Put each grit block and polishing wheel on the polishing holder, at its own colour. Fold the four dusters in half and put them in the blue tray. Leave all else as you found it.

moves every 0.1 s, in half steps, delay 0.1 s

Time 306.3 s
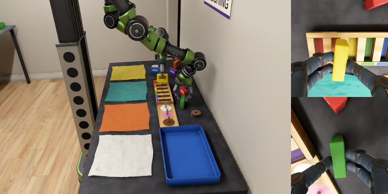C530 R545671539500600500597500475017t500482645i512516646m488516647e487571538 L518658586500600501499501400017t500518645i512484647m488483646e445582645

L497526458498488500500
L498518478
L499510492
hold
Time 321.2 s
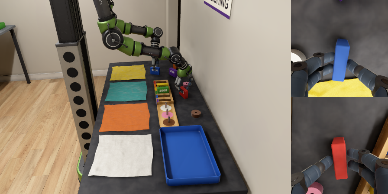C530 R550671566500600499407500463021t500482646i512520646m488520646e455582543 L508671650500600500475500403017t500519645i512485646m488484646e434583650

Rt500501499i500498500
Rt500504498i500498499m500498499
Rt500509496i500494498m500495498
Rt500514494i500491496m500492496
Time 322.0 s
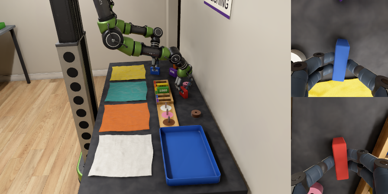C530 R550671566500600499407500463017t500485645i512519647m488519646e455582543 L508671650500600500475500403017t500519645i512485646m488484646e434583650

Rt500511496i500489496
hold
R498496500
R498478500500498500500
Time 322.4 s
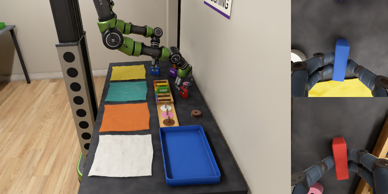C530 R550671566500600499407500463017t500485645i512519646m488519646e455582543 L508671650500600500475500403017t500519645i512485646m488484646e434583650

R498456500502492500500
R496426502502486500500
R491408507502478500500
R481414519500468500500
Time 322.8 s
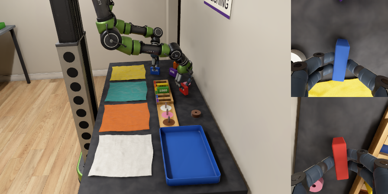C530 R549661567500600500410500457017t500485645i512519646m488519646e451582542 L508671650500600500475500403017t500519645i512485646m488484646e434583650

R470432530500462500500
R463454539500456500500
R459470545500456500500
R456482547502454500500
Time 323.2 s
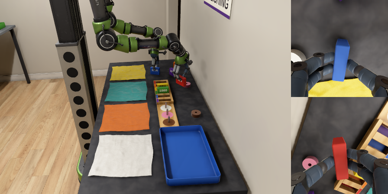C530 R544652573501600500422500437017t500485645i512519646m488519646e447583542 L508671650500600500475500403017t500519645i512485646m488484646e434583650

R454488549502454500500
R454492549502454500500
R454496551500456500500
R454498551500456502500
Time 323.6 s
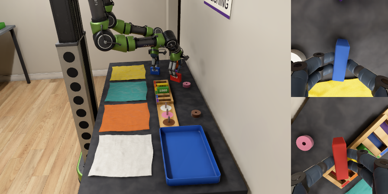C530 R538650580501600500439501421017t500485645i512519646m488519646e445583541 L508671650500600500475500403017t500519645i512485646m488484646e434583650

R452500551500456502500
R452502551500454500500
R452504551502454500500
R452506551502454500500
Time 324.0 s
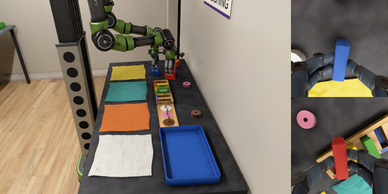C530 R529651590501600500464500407017t500485645i512519646m488519646e443583541 L508671650500600500475500403017t500519645i512485646m488484646e434583650

R452508551502456500500
R454512551500456500500
R454516551500456500500
R459528545500462500500
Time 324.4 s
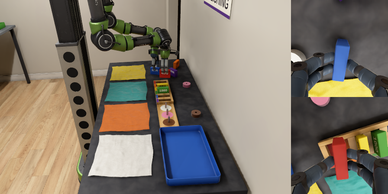C530 R522653598501600500489500401017t500485645i512519646m488519646e444583542 L508671650500600500475500403017t500519645i512485646m488484646e434583650

R465538536500470502500
R476542524502480502500
R485538515502488500500
R491526507
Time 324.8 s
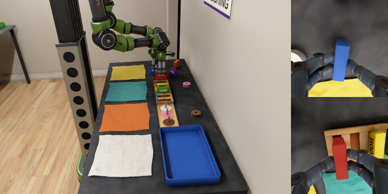C530 R517659603500600500504500400017t500485645i512519646m488519646e446583543 L508671650500600500475500403017t500519645i512485646m488484646e434583650

hold
hold
hold
hold
Lm500510496
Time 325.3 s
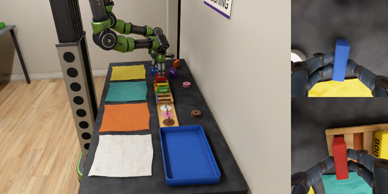C530 R517661604500600501504501400017t500485645i512519646m488519646e446583543 L508671650500600500475500403017t500519645i512485646m488484646e434583650

hold
R498500498
Rt500510497i500489496m500489496
hold
hold
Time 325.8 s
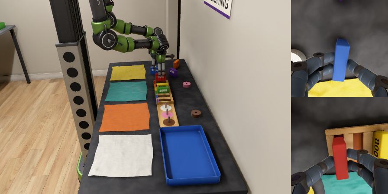C530 R517661604500600501504501400017t500484645i512518646m488518646e446583543 L508671650500600500475500403017t500519645i512485646m488484646e434583650

R500500500498500500500
R500502502494500502500
R502506504490500501500
R502508504
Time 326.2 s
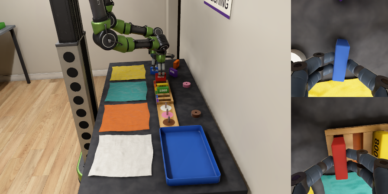C530 R517661604500600499504499400017t500484645i512518646m488518646e446583544 L508671650500600500475500403017t500519645i512485646m488484646e434583650

R500510504
R500510502
R498512500
R498512498
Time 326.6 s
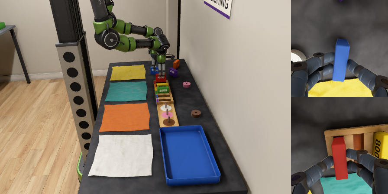C530 R518663604500600496504496400017t500484645i512518646m488518646e448583545 L509671650500600500475500403017t500519645i512485646m488484646e434583650

R498512498
R498512498
R498512500
R498512500
